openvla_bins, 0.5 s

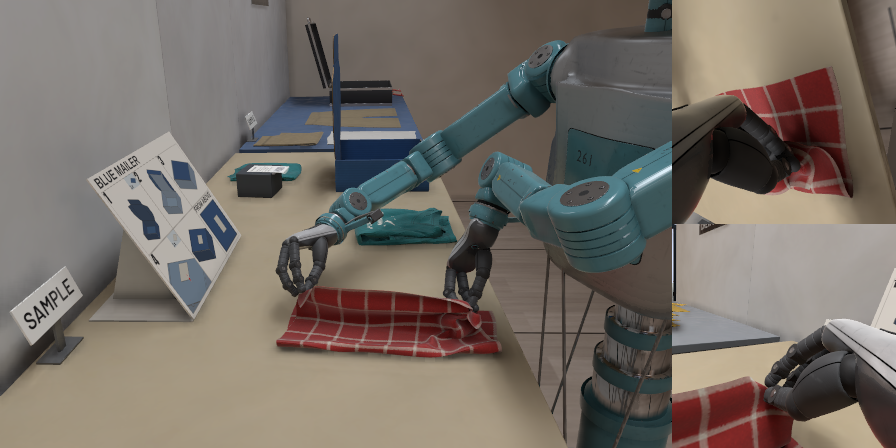R -57 110 988, -3 89 -46, -84 -27 -47, 0, tips 18 42 123, 25 55 125, 4 56 125. L 227 134 942, -3 87 -50, 61 -38 -70, 0, tips 11 -52 120, 19 -48 123, 2 -56 126. Base. Camera 503, -2 -94 -34

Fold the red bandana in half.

125 122 82 144 122 128 0 128 128 128 128 128 128 128 128 128 126 130 90 151 126 127 0 128 128 128 128 128 128 128 128 128 128 128 128
